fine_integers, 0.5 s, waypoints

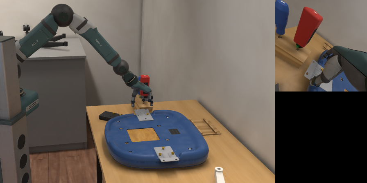R 366 -541 110, 8 3 -100, 36 -93 0, 54, tips 15 0 124, 15 94 126, 6 43 74. Base. Camera -1284 -862 787, 92 19 -34, 21 -98 3
36638,-54093,11008,-30732,-5770,-1334,5383,1509,-39,12442,1509,9369,12550,638,4320,7358,0,0,0

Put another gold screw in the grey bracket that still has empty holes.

34205,-55290,13456,-30857,-5134,-1350,5393,1509,-65,12438,1516,9320,12546,639,4321,7415,1,0,1
